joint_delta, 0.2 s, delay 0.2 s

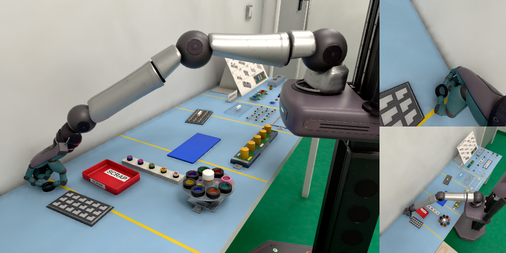R joints -13 89 19 32 -37 23 21, 795 254 4, 3 1 -100, 97 26 4, 18, tips 17 23 107, 17 68 108, 6 44 74, -10 40 65, -21 39 59. Torso joints 756. Base. Camera 256 890 517, 18 -90 -41, -98 -19 0

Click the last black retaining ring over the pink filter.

R503477499521501504502485t500506498i501493497m500500495r500500495l501500496 B500500500
